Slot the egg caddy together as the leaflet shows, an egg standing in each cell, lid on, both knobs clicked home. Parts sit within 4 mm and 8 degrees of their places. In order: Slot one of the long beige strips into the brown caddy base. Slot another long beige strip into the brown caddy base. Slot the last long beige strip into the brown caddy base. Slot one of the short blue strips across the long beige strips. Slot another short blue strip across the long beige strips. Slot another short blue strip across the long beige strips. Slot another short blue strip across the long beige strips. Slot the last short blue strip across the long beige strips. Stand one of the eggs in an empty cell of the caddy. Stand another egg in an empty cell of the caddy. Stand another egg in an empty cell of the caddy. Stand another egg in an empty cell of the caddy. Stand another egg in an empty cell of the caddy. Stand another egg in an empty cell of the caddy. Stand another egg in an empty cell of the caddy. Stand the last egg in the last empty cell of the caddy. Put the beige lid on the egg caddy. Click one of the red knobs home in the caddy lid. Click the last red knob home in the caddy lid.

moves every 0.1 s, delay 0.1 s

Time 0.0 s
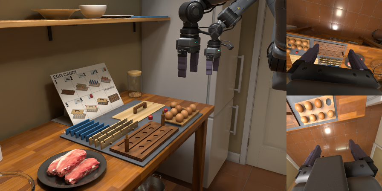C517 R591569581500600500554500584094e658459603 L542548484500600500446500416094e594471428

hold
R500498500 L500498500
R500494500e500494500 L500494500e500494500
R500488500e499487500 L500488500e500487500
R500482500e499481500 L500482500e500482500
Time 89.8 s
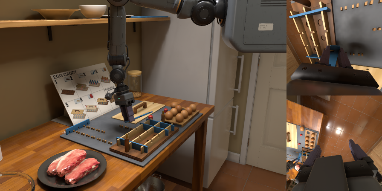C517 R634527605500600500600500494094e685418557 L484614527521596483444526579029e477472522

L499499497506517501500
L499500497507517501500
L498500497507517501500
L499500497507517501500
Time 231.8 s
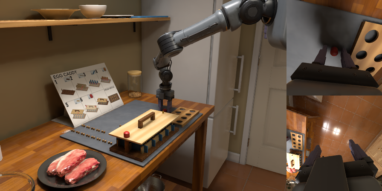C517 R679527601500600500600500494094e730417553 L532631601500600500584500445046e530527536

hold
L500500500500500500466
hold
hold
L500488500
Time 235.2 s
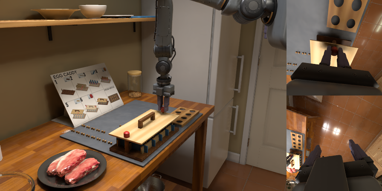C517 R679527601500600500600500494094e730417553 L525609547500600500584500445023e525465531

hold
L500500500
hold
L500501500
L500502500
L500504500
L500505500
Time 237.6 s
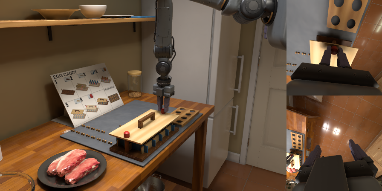C517 R679527601500600500600500494094e730417553 L525609547500600501584500446031e525465531

hold
hold
L500495500
L500485500
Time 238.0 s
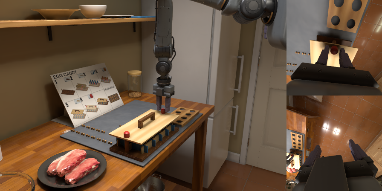C517 R679527601500600500600500494094e730417553 L525608547500600500584500446036e525464531

L501474500500500500540
L503466499500500500540
L506465497500500500540
L509468497500500500540
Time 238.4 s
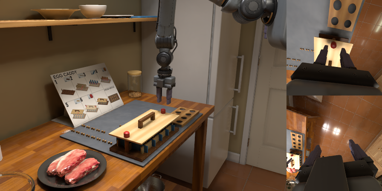C517 R679527601500600500600500494094e730417553 L526596547499600501584501446048e529454532

L511473496499500499538
L511477496
L509481496
L507485497
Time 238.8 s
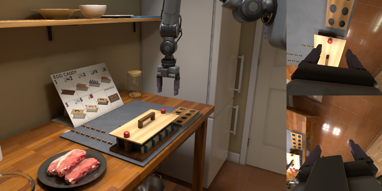C517 R679527601500600500600500494094e730417553 L531584545500600500584500445093e538440530

L505491498500500500500
hold
hold
hold
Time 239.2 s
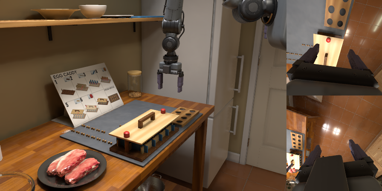C517 R679527601500600500600500494094e730417553 L532581544500600500584500446093e540437530

hold
hold
L500499500
hold
L500500500
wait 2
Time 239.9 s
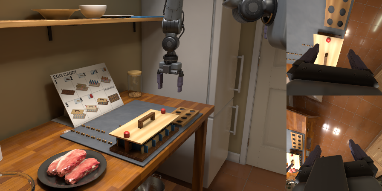C517 R679527601500600500600500494094e730417553 L532581544500600500584500445093e540437530

hold
hold
hold
hold
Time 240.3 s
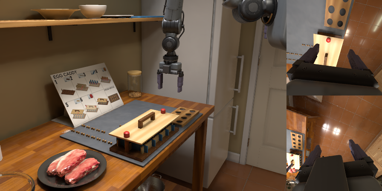C517 R679527601500600500600500494094e730417553 L532581544500600500584500445093e540437530

hold
hold
hold
hold
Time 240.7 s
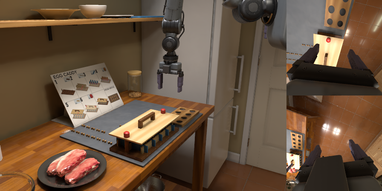C517 R679527601500600500600500494094e730417553 L532581544500600500584500445093e540437530

done
